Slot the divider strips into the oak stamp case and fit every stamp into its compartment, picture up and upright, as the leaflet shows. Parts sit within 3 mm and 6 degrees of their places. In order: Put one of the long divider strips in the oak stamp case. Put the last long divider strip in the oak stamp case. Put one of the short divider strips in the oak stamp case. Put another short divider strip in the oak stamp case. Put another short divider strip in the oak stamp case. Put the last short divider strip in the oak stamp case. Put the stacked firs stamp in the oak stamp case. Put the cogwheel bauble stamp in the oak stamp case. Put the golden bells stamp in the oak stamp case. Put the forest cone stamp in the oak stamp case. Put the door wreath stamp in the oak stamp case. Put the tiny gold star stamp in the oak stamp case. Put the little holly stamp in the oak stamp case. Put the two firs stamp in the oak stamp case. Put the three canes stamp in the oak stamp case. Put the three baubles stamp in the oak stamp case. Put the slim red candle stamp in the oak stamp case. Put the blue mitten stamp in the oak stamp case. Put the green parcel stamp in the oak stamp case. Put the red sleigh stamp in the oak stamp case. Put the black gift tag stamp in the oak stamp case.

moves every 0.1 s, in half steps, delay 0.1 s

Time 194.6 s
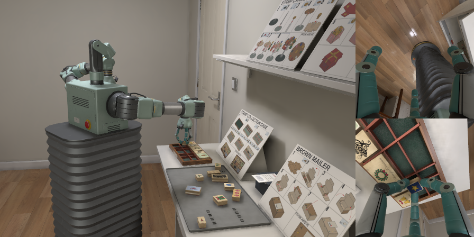C514 R518650712500600500428500569028t500479647i519511646m481511647e529583642 L400593735500600499600500510142t500582647i571459647m429459647e336558750

hold
R501498497
R503502497501500496500
R506506498502500493500
R506510498502500493500
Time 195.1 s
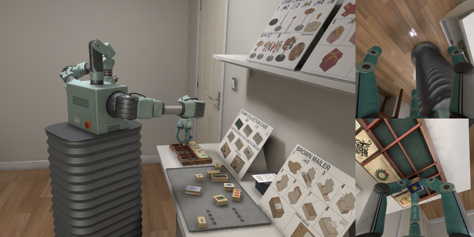C514 R518650712501600500428501569028t500479647i519511646m481511647e529583642 L400593735500600499600500510142t500582647i571459647m429459647e336558750

R506512498502500493500
R503512497
R501512497
R501510497
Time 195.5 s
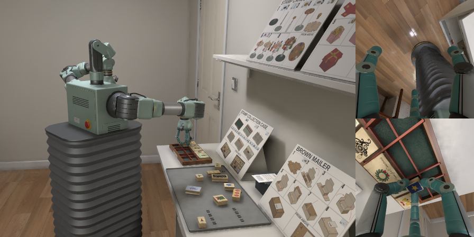C514 R519652712504600501428503570028t500479647i519511646m481511647e528584642 L400593735500600499600500510142t500582647i571459647m429459647e336558750

R499510498
R501508496
R499508496
R501508496
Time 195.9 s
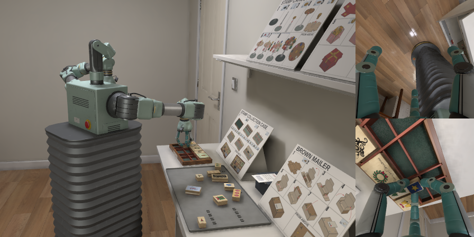C514 R519654712505600501428503569028t500479647i519511646m481511647e528585642 L400593735500600499600500510142t500582647i571459647m429459647e336558750

R499508496
R499506496
hold
R501500497
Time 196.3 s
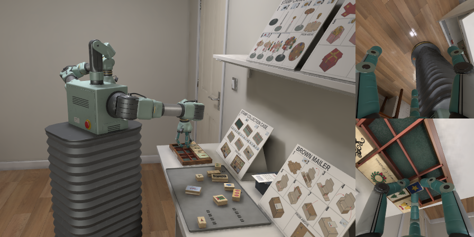C514 R519656712505600501428503569028t500479647i519511646m481511647e528586642 L400593735500600499600500510142t500582647i571459647m429459647e336558750

hold
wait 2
Rt500504499i498499500m505495498
R499500496t500501500i499500500m501499500
R499498496t500499500i501500500m499501500
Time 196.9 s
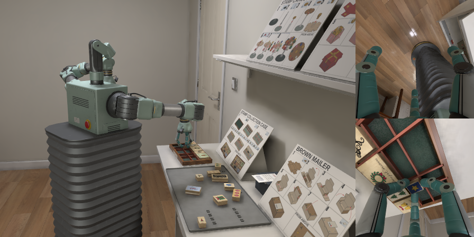C514 R519656712505600501428503569028t500479647i519511646m481511647e528586642 L400593735500600499600500510142t500582647i571459647m429459647e336558750

Rt500498500i502501500m498501500
R501494496t500497500i503502500m497502500
R501490497t500494500i505503500m495502500
Ri503502500m496502499
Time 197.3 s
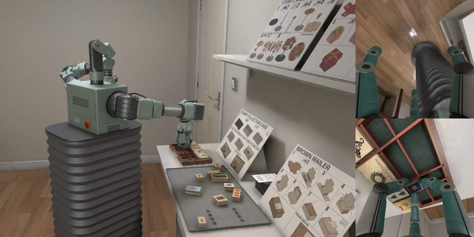C514 R519656712505600501428503569033t500476647i521512646m479513647e528587642 L400593735500600499600500510142t500582647i571459647m429459647e336558750

R499492498i502501500
hold
hold
Ri501500500
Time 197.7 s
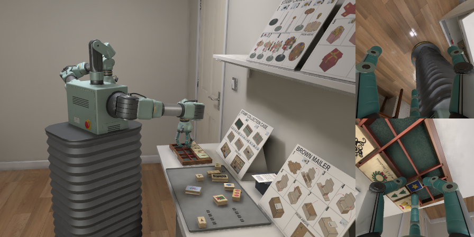C514 R519655712505600501428503569042t500471647i524514646m475515646e528586642 L400593735500600499600500510142t500582647i571459647m429459647e336558750

hold
R501490496t500497499i503502500m498501500
R500478494
R503464476
R506454448500496500500
R512456410500492500500
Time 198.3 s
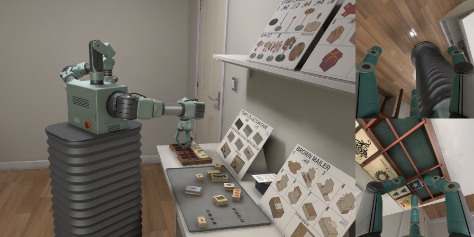C514 R519652710505600501428503569047t500468646i527516646m473516646e529584641 L400593735500600499600500510142t500582647i571459647m429459647e336558750

R520466375500486500500
R524478349499482503500
R524488338499480503500
R522494332499476503500
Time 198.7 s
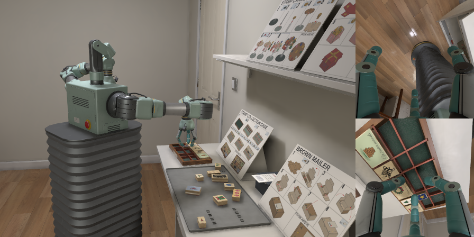C514 R523647692505600501423503564047t500468646i527516646m473516646e537581626 L400592735500600499600500510142t500582647i571459647m429459647e336558750

R522498332497474503500e533484344
R522498332497472503500
R524498332497472503500
R524498332497472503500
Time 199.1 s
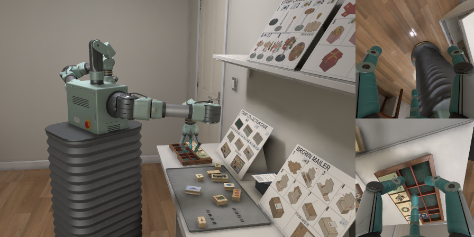C514 R526646666503600501415502552047t500468646i527516646m473516646e543578601 L400592735500600499600500510142t500582647i571459647m429459647e335558750

R524498332497474503500
R522498332497474503500
R522498332499476503500
R521500339499478503500
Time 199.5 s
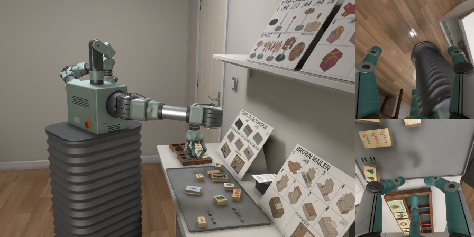C514 R530647639502600501408501539047t500468646i527516646m473516646e542576574 L400592735500600499600500510142t500582647i571459647m429459647e335558750

R521506352499480503500
R517514372499484503500
R513524394498488501500
R510530423
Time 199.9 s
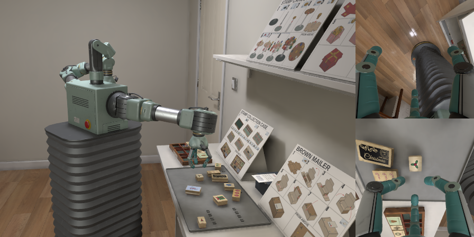C514 R533648616500600501404500529047t500468646i527516646m473516646e533575549 L400592735500600500600500510142t500582647i571459647m429459647e336558750

R505532450
R502526474500498500500
hold
hold
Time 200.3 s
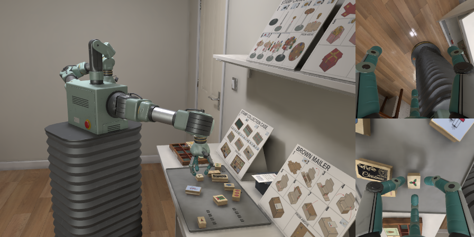C514 R535653608500600500404500527047t500468646i527516646m473516646e528575541 L400592735500600499600500510142t500582647i571459647m429459647e336558750

hold
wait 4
R499498503
hold
hold
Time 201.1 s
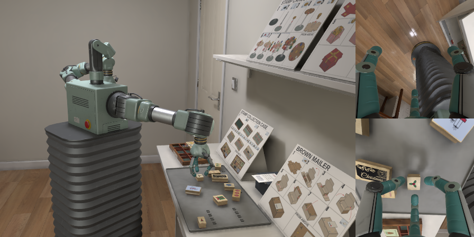C514 R535654608500600500404500527047t500468646i527516646m473516646e527575540 L400592735500600500600500510142t500582647i571459647m429459647e336558750

hold
hold
R500502500
R501508502
R501514502
